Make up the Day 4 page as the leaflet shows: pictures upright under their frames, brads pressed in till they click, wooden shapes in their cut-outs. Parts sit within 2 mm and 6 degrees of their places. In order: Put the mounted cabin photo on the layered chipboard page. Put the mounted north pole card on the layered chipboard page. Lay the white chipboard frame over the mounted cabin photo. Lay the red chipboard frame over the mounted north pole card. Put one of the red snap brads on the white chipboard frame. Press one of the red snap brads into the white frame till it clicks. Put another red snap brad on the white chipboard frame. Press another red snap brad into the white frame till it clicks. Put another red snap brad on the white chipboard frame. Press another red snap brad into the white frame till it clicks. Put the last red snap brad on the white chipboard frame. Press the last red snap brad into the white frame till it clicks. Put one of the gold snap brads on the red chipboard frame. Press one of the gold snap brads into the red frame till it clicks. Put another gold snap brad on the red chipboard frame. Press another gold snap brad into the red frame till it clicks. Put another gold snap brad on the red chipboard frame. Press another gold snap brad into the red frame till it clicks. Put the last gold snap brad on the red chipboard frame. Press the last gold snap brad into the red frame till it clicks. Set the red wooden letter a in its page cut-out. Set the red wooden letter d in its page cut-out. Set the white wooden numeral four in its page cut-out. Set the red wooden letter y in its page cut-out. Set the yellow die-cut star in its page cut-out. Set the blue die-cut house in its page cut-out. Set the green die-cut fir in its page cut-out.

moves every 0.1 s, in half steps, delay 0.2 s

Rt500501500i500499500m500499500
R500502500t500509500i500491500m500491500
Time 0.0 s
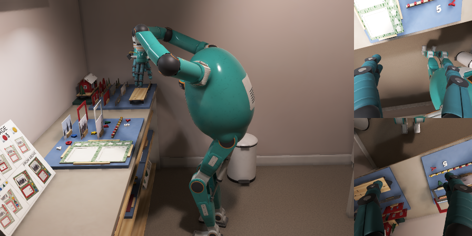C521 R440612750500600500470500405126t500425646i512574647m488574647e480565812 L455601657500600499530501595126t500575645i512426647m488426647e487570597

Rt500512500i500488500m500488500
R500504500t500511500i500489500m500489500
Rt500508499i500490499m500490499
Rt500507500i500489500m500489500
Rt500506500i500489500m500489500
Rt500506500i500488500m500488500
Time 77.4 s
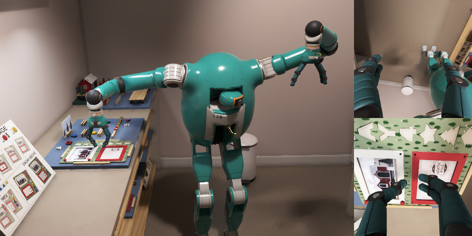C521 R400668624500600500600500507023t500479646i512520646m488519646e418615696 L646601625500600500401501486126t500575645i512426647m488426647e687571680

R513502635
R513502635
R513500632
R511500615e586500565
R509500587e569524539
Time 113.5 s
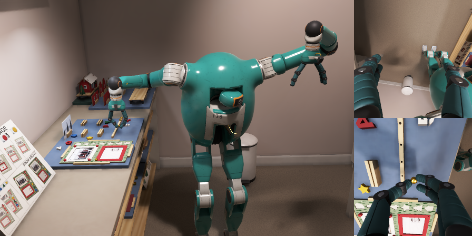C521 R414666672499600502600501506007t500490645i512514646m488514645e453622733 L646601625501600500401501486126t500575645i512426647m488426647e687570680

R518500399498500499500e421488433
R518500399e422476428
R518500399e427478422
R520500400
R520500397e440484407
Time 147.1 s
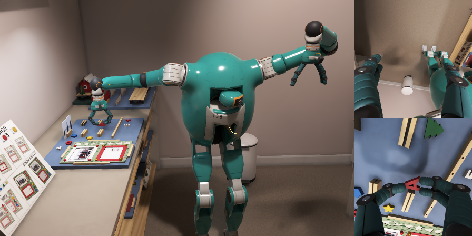C521 R386671690502600501595498532025t500477630i512519630m488519630e447620730 L646601625501600500401501486126t500575645i512426647m488426647e687570680

R479500400500520500500e444518436
R479500403500522500500e447504438
R480500401500522500500e447484441
R482500402500520500500
R483506416498518499500
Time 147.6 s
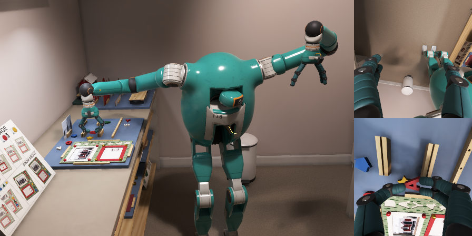C521 R380672663502600501599498513025t500477630i512519631m488519631e431622714 L646601625501600501401501486126t500575645i512426647m488426647e687570680

R487516440499514502500
R492516465499508502500
hold
hold
hold
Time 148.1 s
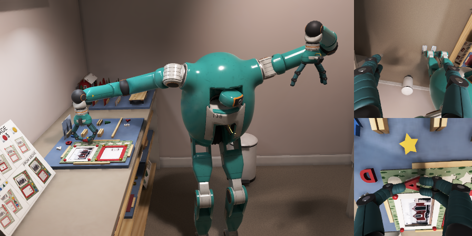C521 R376674644502600501600498498025t500477630i512519631m488519631e422622701 L646601625501600500401501486126t500575645i512426647m488426647e687570680

R500500500
R500502500
R502508501
R503516500498502499500
R503516500
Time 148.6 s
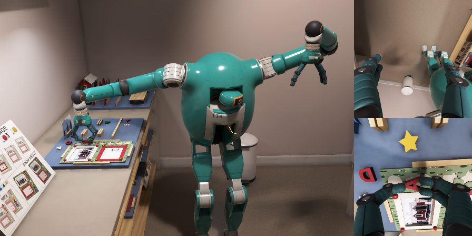C521 R376675644502600501600498498025t500477630i512519631m488519631e422622701 L646601625501600500401501486126t500575645i512426647m488426647e687570680

R502512501
hold
R500502500
hold
hold
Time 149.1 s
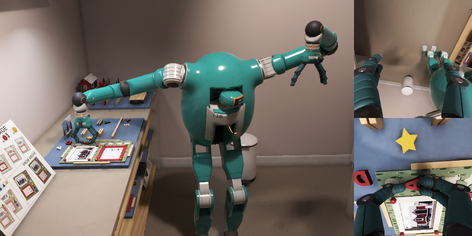C521 R376677644503600500600497497025t500477630i512519631m488519631e423623701 L646601625501600500401501486126t500575645i512426647m488426647e687570680

Rt500506498i500495498m500495498
Rt500502499i500498499m500498499
Rt500499500i500501500m500501500
Rt500498500i500502500m500502500
Rt500496500i500504500m500504500
Rt500495500i500505500m500505500
Rt500497500i500505500m500505500
hold
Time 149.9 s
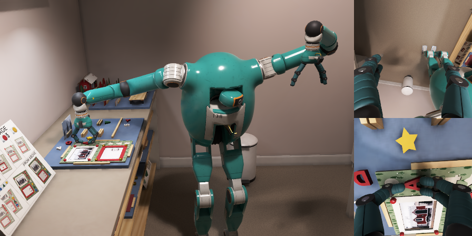C521 R376677644503600500600497497029t500475630i512522631m488522631e423623701 L646601625501600500401501486126t500575645i512426647m488426647e687570680

hold
Rt500501500
hold
R500496500
R497492500
R497482500
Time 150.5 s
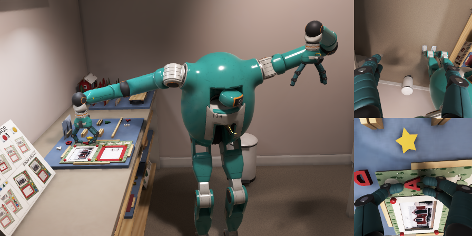C521 R376677644503600500600497497035t500473630i512526631m488526631e423623701 L646601625501600500401501486126t500575645i512426647m488426647e687570680

R497476500500496500500
R492480501500478500500
R481490505500456500500
R468496507502434501500
R461498507500418503500e487482484
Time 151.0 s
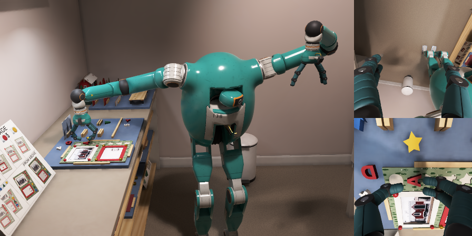C521 R375673644503600500600497508035t500474630i512526631m488526631e422621701 L646601625501600500401501486126t500575645i512426647m488426647e687570680

R458500507499410502500e487484481
R458500507500408500500e488484480
R458500507502408501500
R458500507500408503500
R457500509499410502500
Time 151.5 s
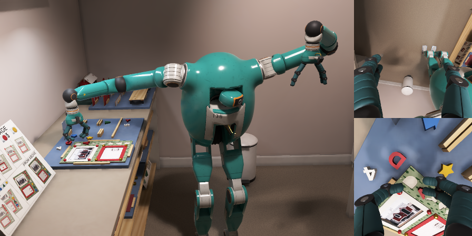C521 R364673646502600502565497576035t500474630i512526631m488526631e418616696 L646601625501600500401501486126t500575645i512426647m488426647e687570680

R460500508500414500500
R467500506502428501500
R476500504500446503500
R485500503499466502500
R490500502500478500500
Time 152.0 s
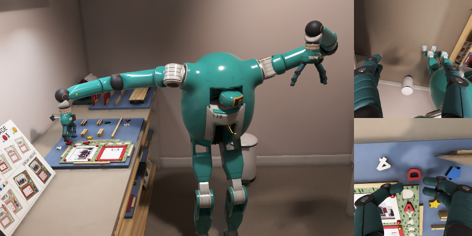C521 R354673648500600502497498600035t500474630i512526631m488526631e415611690 L646601625501600500401501486126t500575645i512426647m488426647e687570680

hold
hold
hold
hold
R500514503500506500500
R500528503500510500500e504524498
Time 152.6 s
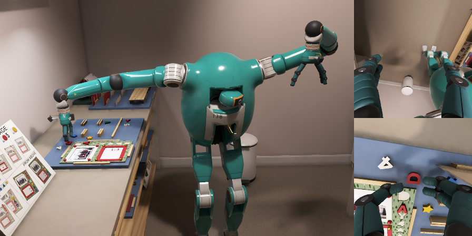C521 R352673648500600502483498599035t500474630i512526631m488526631e414610688 L646601625501600500401501486126t500575645i512426647m488426647e687570680

R500530500500508500500e505526497
R500524500500504500500e501514498 Le500500500
R500514500
hold
hold
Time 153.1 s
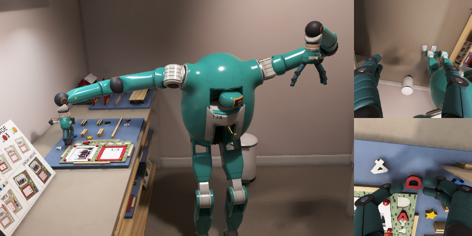C521 R352678649500600502488498599035t500474630i512526631m488526631e415614688 L646601625501600501401501486126t500575645i512426647m488426647e687571680

R500500500
Rt500504500i500495500m500495500
Rt500505500
Ri500495500m500495500
Rt500503500i500495500m500495500
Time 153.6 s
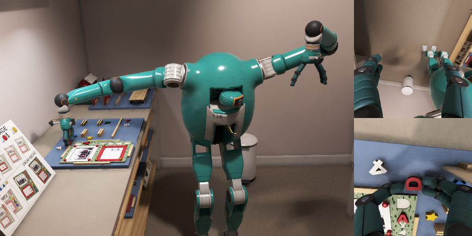C521 R352679649500600502488498599031t500475630i512524631m488524631e415614688 L646601625501600500401501486126t500575645i512426647m488426647e687570680

Rt500499500i500495500m500495500
Rt500499499i500499499m500499499
Rt500501498i500498498m500498498
Rt500503498
Rt500504498i500497499m500498499
Rt500504499m500497500
R500498500t500505498i500496499
R500492500m500496499
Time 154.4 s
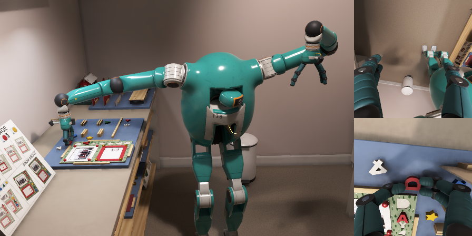C521 R352679649500600502488498599025t500477629i512519630m488519630e415614688 L646601625501600500401501486126t500575645i512426647m488426647e687570680

R500484500t500506497i500495498m500495498
R500468500t500507498i500494498
R500460500
R500472500
R500490500
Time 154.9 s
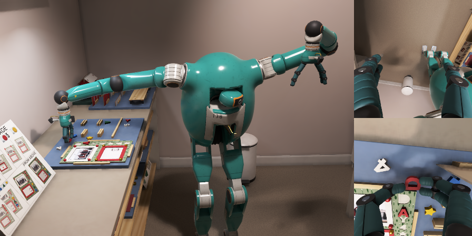C521 R352674649500600502488498599025t500477630i512519631m488519631e415612688 L646601625501600500401501486126t500575645i512426647m488426647e687570680

hold
hold
R503500500500510500500
R505500497500522500500
R511500496500538500500
R515500494500554500500
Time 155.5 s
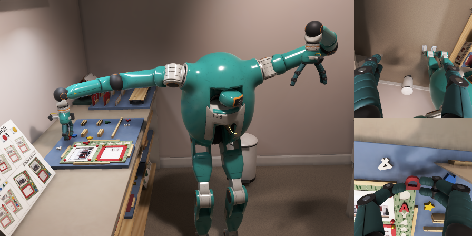C521 R352672649500600502491498600024t500478630i512519631m488519631e414610689 L646601625501600500401501486126t500575645i512426647m488426647e687570680

R519500492500566500500e505514509
R520500491498576499500
R522500489498582499500
R523500491501582498500
R523500491501582498500
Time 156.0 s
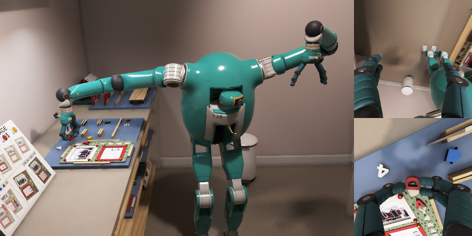C521 R356672647501600502542498591024t500478630i512519631m488519631e415612691 L646601625501600500401501486126t500575645i512426647m488426647e687570680

R523500491498580499500e505520507
R522500489498578499500
R520502491500574500500
R516508493500556500500
R511514496500536497500
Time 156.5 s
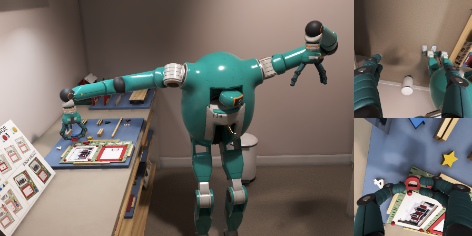C521 R363672644502600501592498538024t500478630i512519631m488519631e417616694 L646601625501600500401501486126t500575645i512426647m488426647e687570680

R504512498500518497500
R501504498500506500500t500507496m500494498
R500500500
hold
R499502502
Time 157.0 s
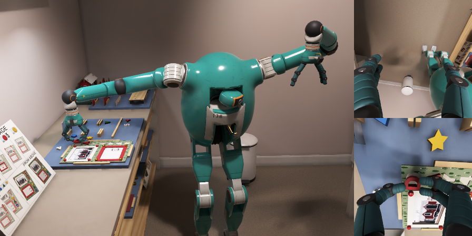C521 R365674643503600500600497509024t500478630i512519631m488519631e418618694 L646601625501600500401501486126t500575645i512426647m488426647e687570680

R502510501
R502518501502498501500
R500518500
R501512498
hold
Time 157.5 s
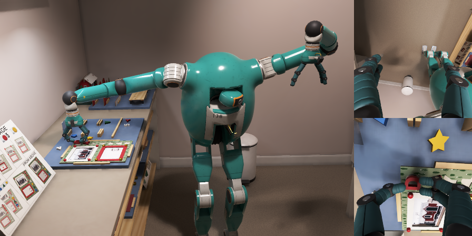C521 R365676643502600501600498509024t500478630i512519631m488519631e418619694 L646601625501600500401501486126t500575645i512426647m488426647e687570680

R500502500
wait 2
Rt500506497i500495498m500496498
Rt500502499i500498499m500499499
Rt500499500i500501500m500501500
Rt500497500i500502500m500502500
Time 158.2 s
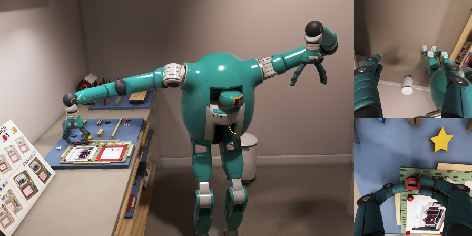C521 R365677643502600501600498510024t500478630i512519631m488519631e418620694 L646601625501600500401501486126t500575645i512426647m488426647e687570680

Rt500496500i500504500m500504500
Ri500505500m500505500
hold
hold
hold
